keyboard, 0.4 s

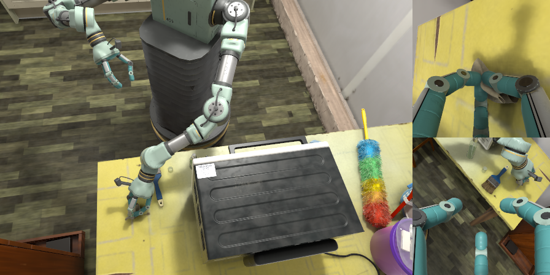R -263 803 638, 48 64 -60, -81 5 -59, 55, tips 0 -36 147, 31 18 147, -31 18 147. L -213 1038 209, -33 64 -69, -67 36 65, 2, tips 0 9 144, 7 -4 143, -8 -5 144. Camera 1068, 5 89 46, 100 -6 0

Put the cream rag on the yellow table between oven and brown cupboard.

L> f3 z13
